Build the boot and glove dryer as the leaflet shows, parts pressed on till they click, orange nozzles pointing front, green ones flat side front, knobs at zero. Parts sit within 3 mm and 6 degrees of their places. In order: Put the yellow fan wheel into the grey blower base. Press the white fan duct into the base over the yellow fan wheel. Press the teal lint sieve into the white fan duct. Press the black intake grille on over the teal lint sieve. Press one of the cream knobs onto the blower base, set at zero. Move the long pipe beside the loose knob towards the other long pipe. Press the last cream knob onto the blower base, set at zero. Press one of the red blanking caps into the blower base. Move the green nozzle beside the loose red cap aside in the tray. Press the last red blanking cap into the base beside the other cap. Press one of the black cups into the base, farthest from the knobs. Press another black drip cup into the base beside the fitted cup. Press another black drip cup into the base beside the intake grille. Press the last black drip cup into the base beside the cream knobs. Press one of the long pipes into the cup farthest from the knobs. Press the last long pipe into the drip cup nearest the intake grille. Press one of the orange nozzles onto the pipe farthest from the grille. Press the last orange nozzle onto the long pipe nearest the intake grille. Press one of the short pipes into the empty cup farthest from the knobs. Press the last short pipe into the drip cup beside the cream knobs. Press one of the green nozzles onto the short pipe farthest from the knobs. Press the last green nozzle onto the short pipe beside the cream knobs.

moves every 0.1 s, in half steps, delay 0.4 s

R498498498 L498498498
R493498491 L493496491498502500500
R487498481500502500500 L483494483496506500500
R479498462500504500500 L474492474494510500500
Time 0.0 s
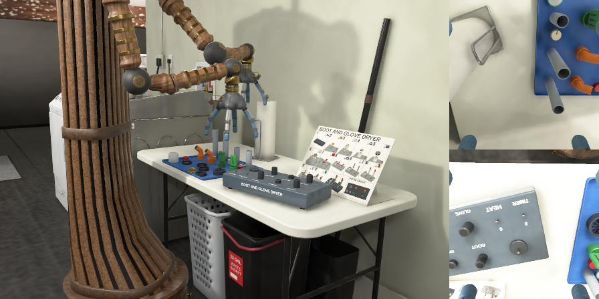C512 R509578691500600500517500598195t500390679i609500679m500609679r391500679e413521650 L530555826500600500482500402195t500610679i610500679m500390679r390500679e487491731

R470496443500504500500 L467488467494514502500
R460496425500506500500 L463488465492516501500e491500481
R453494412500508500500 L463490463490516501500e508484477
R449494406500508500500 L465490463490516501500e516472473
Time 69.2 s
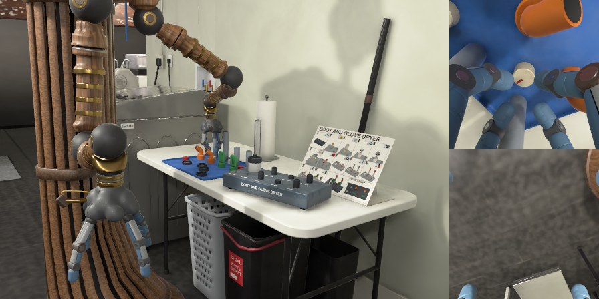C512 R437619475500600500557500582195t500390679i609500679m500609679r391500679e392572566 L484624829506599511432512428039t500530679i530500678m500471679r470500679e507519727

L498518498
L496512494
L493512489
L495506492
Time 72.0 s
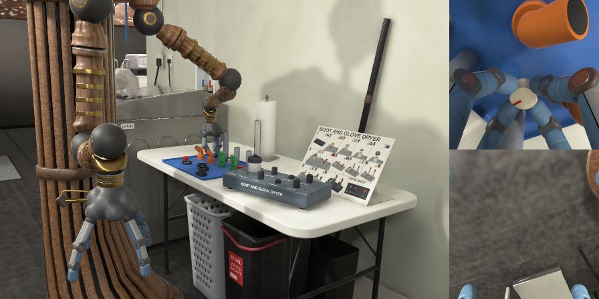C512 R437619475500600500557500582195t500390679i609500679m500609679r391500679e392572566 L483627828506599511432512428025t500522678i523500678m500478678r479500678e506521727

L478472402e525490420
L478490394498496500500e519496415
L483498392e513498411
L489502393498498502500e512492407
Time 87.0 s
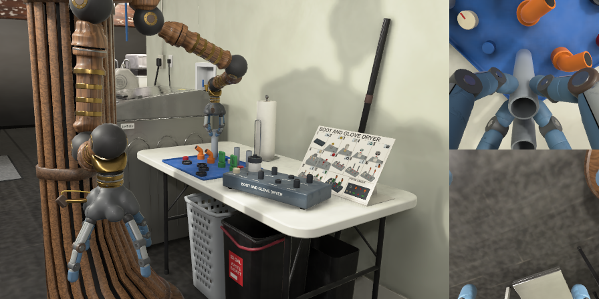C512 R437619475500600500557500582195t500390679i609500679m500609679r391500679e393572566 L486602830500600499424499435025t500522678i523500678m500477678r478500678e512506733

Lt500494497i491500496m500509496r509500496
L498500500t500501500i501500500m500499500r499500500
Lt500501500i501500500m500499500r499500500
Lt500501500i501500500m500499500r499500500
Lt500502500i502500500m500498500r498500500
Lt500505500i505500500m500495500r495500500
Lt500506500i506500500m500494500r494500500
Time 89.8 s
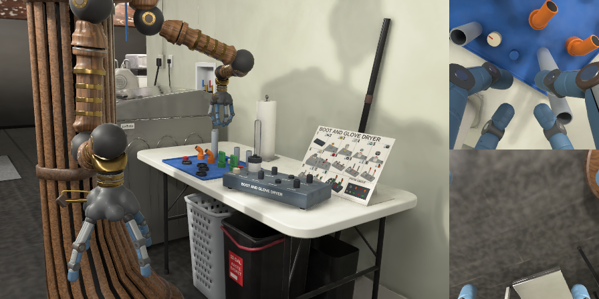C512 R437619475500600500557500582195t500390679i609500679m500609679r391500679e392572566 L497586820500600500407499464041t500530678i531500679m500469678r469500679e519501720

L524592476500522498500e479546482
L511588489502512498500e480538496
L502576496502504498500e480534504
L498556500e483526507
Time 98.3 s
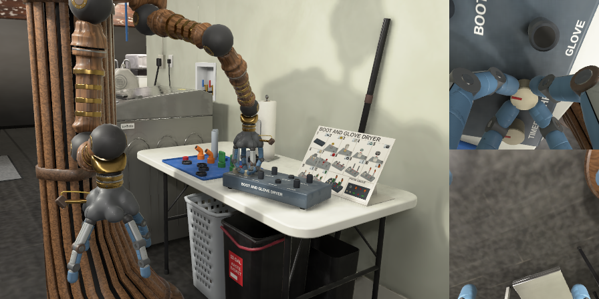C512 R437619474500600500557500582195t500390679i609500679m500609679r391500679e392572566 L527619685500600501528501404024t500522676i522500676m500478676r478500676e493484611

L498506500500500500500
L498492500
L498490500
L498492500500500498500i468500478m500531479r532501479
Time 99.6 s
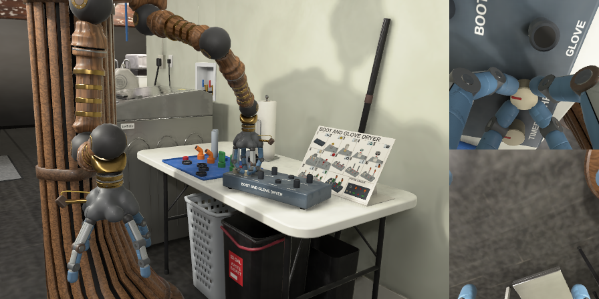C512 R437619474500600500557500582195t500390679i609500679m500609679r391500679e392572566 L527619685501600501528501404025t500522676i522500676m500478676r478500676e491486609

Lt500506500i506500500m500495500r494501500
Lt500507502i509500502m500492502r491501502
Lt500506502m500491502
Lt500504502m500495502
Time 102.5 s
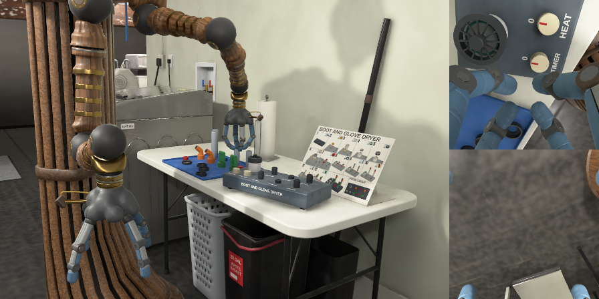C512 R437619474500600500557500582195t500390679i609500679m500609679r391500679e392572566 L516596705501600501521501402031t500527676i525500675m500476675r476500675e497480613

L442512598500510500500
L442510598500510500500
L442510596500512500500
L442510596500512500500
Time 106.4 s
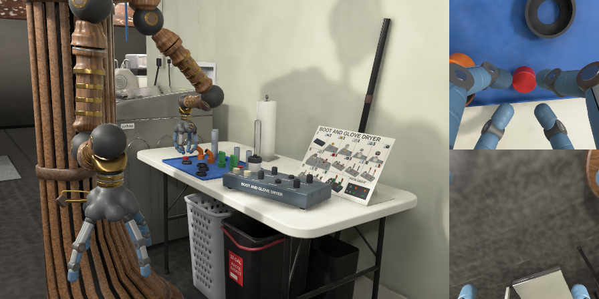C512 R437619475500600500557500582195t500390679i609500679m500609679r391500679e393572566 L445628824500600500472500404043t500532679i532500679m500469679r468500679e485541730

L498502498
hold
Lt500497500i497500500m500503500r503500500
Lt500495500i495500500m500506500r505500500
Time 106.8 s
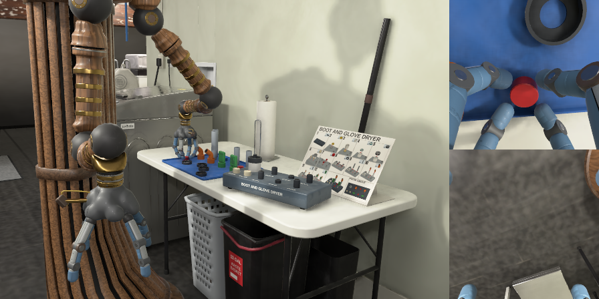C512 R437619475500600500557500582195t500390679i609500679m500609679r391500679e393572566 L445635824500600500472500404043t500532679i532500679m500469679r468500679e484543731

Lt500495500i495500500r505500500
Lt500495500i495500500m500506500r506500500
Lt500495500i495500500m500505500r506500500
Lt500495498i493500497m500508497r507500497
Lt500486492i479500488m500522487r520500488
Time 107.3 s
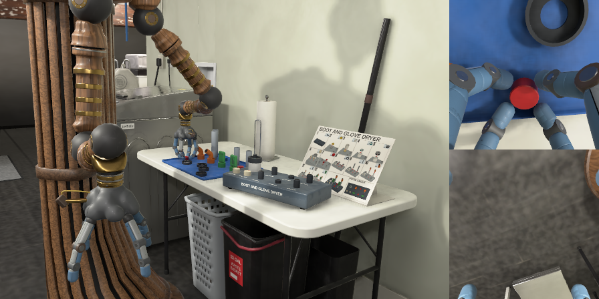C512 R437619475500600500557500582195t500390679i609500679m500609679r391500679e393572566 L445635824500600500472500404038t500529679i530500679m500471679r471500679e484543730

Lt500478486i468500479m500533478r532500479
Lt500480488i471500482m499530481r528500482
Lt500478486i469500479m499533478r531500479
Lt500476485i466500477m499535475r534501477
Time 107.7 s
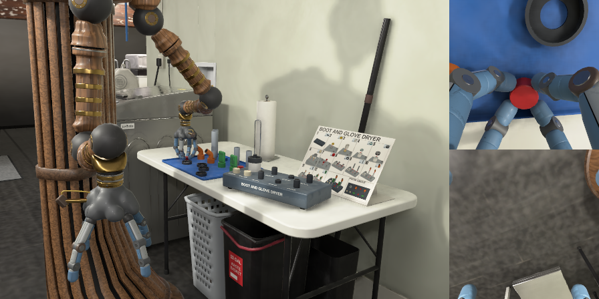C512 R437619475500600500557500582195t500390679i609500679m500609679r391500679e393572566 L445635824500600500472500404030t500525680i525500679m500475680r475500680e484543730

Lt500475484i465499476m499536474
hold
L498496500
L498484500
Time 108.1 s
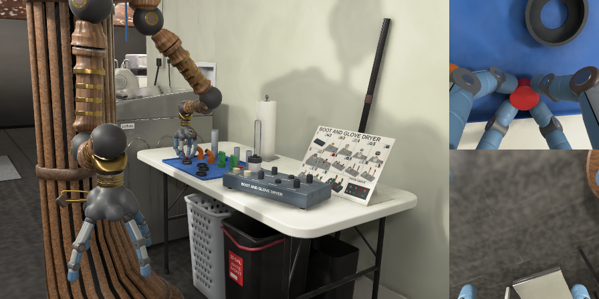C512 R437619475500600500557500582195t500390679i609500679m500609679r391500679e393572566 L445635824500600500472500404027t500524678i524500678m501477678r477500678e484543730

L498470498
L498448498
L500428498e522482500
L504412494e530476496
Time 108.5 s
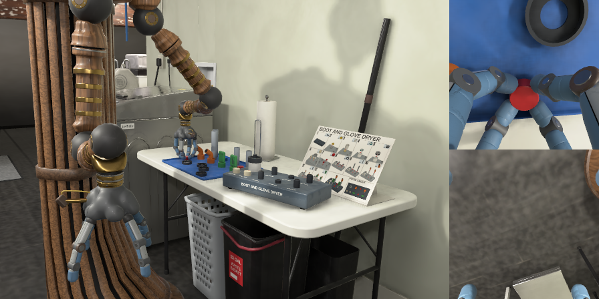C512 R437619475500600500557500582195t500390679i609500679m500609679r391500679e393572566 L445635824500600500472500404027t500524678i524500678m501477678r477500677e484543730

L511408485e533476489
L527426464498502500500e537482467
L547450446498504500500e539488443
L560470429e538494421
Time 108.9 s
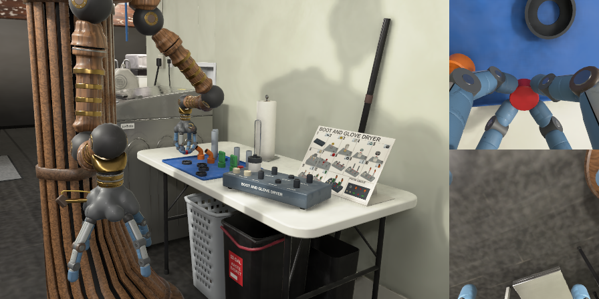C512 R437619475500600500557500582195t500390679i609500679m500609679r391500679e392572566 L445625824500600500472500404027t500524678i524500678m501477678r477500677e487541730

L569480419498504500500e535494409
L571486417498506500500e532492404
L571488417e530486404
L569488417498504500500e528482406
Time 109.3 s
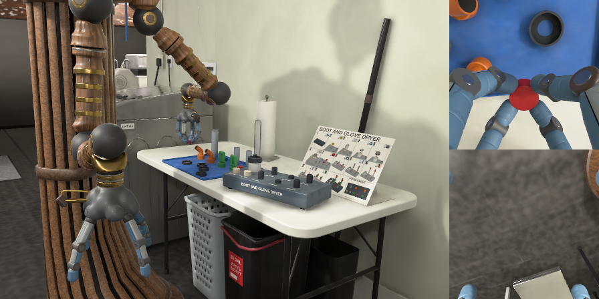C512 R437619475500600500557500582195t500390679i609500679m500609679r391500679e392572566 L451609817501600501471501404026t500524678i524500678m501477678r477500677e495537722

L569488417498504500500e524480406
L571488417498504500500i465498476m498536475r534502477e520476407
L573488420498504502500e516474407
L571488417498504502500e509472408
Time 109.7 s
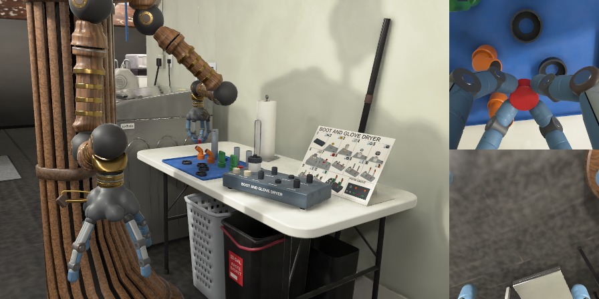C512 R437619475500600500557500582195t500390679i609500679m500609679r391500679e392572566 L467605799501600501468501405026t500524678i523500678m501477678r477500677e502535701

L571488417498506500500e505470410
L571488419e503466414
L571488421498504500500e501466418
L569488419498504500500e496464419
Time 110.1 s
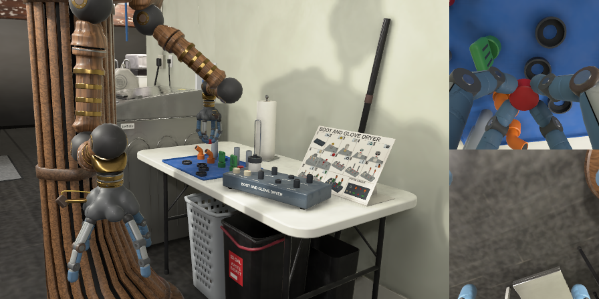C512 R437619474500600500557500582195t500390679i609500679m500609679r391500679e392572566 L482603781500600501465501406026t500524678i523500678m501477678r477500677e506530680

L569488419498504500500e492464421
L571486419498504500500e490464425
L571486421498506500500e488464429
L571488421e485464433
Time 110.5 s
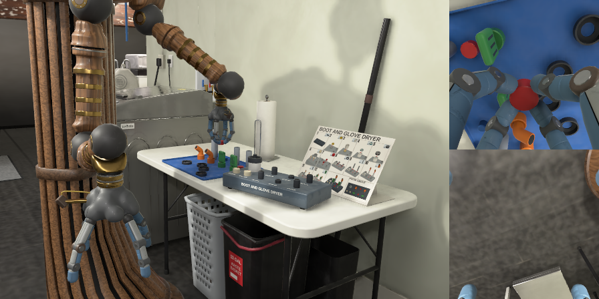C512 R437619474500600500557500582195t500390679i609500679m500609679r391500679e392572566 L498600763500600501462501408026t500524678i523500677m500477678r477500678e506523660

L571488421498504500500e483466438
L571488421498504500500e483466442
L571488421498504500500e482466446
L569488421500506500500e482468450
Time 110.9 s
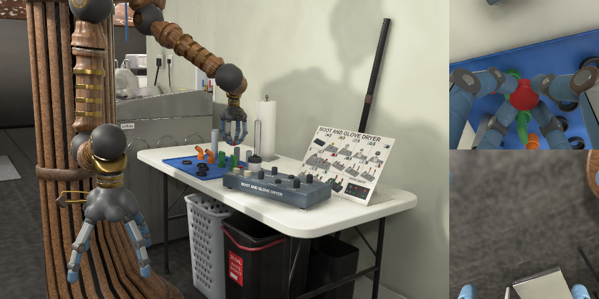C512 R437619474500600500557500582195t500390679i609500679m500609679r391500679e392572566 L514597745500600500459500409026t500524678i523500677m500477678r477500677e503515642

L571490421e482470454
L571494421498504498500e483474463
L571500421498504498500e484478469
L568510423500504500500e486486475
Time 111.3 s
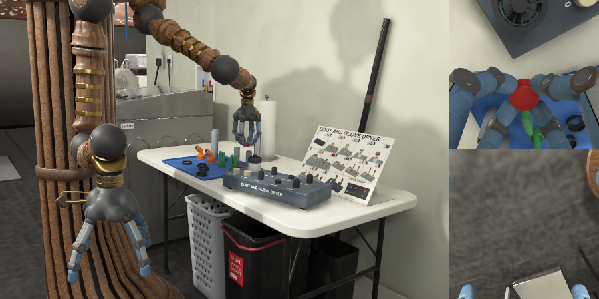C512 R437619474500600500557500582195t500390679i609500679m500609679r391500679e392572566 L530595727500600500456500410026t500524678i523500677m500477678r477500678e499508630

L568518423500506500500e487492481
L568528425e491498489
L566536427498504498500e492504495
L564540427498504498500e496508502
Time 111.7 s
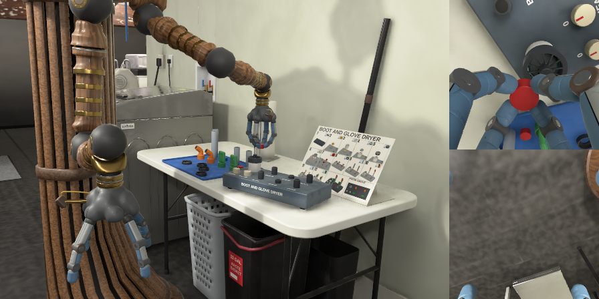C512 R437619474500600500557500582195t500390679i609500679m500609679r391500679e392572566 L545594709500600500453500411026t500524678i523500677m500477678r477500678e495502621

L562540429498504498500e500508506
L553542440498504498500e503512510
L542542455e505516514
L524536472e503516512
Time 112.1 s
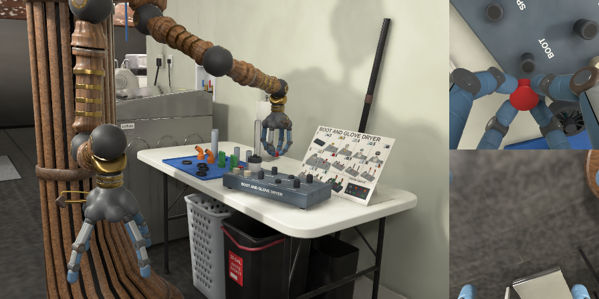C512 R437619474500600500557500582195t500390679i609500679m500609679r391500679e392572566 L561600692500600500451500413026t500524678i523500677m500477678r477500678e493502618

L511526487500502498500e501512510
L502514498
L500504502498500498500
hold
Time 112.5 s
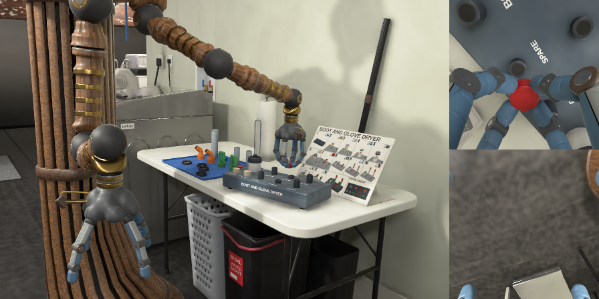C512 R437619474500600500557500582195t500390679i609500679m500609679r391500679e392572566 L573609678499600500448500414026t500524678i523500677m500477678r477500678e494504620

hold
Li466499477
hold
L498500504
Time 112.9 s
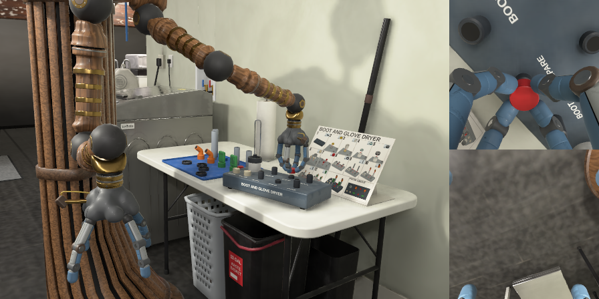C512 R437619474500600500557500582195t500390679i609500679m500609679r391500679e392572566 L575613676500600500448500415026t500524678i523500677m500477678r477500678e494506621

L498500506
hold
hold
L498498502
hold
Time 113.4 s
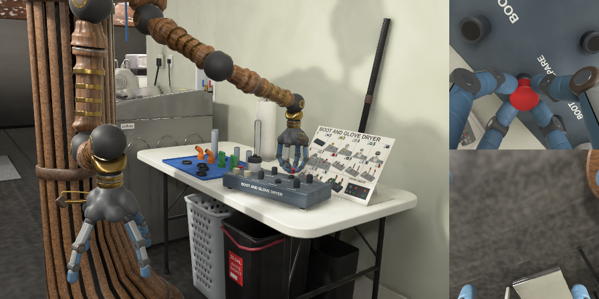C512 R437619474500600500557500582195t500390679i609500679m500609679r391500679e392572566 L575613676500600499448500415026t500524678i523500677m500477678r477500677e494506621

L498502502
L500508502
L500514502
L498518504
L498520504
L498522502
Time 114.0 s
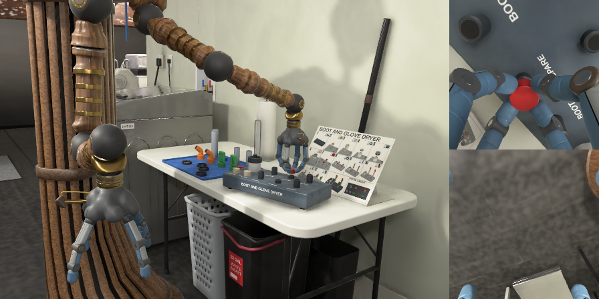C512 R437619474500600500557500582195t500390679i609500679m500609679r391500679e392572566 L575614676500600499448500415026t500524678i523500677m500477678r477500677e494506622

L498524502502500500500
L498522502
L498518502500500500500
hold
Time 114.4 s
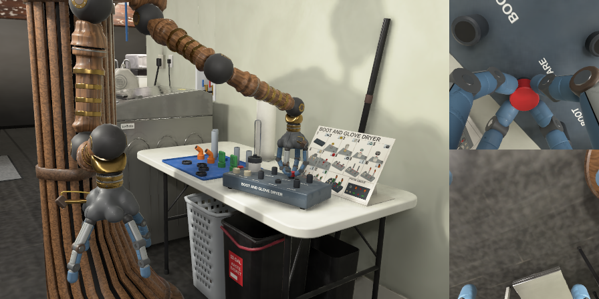C512 R437619474500600500557500582195t500390679i609500679m500609679r391500679e392572566 L575618676500600499448500415026t500524678i523500677m500477678r477500678e494508623

Li465500477m500536475r535500476
hold
hold
L498502504
